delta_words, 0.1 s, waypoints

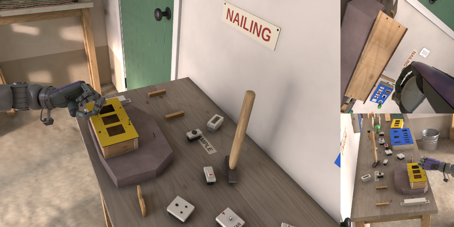R -174 457 576, 73 10 -68, 68 -22 70, 0, tips 17 42 102, 21 51 102, 5 41 111, -8 30 73, -17 28 66. Base. Camera 601, 2 62 79, 100 -3 0

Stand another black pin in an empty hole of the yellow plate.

R left 22 down 5 away 39 tipnear 1 ccw 1 tipleft 2t500502499i499498499m500500500r500500499l501500501 B500500500
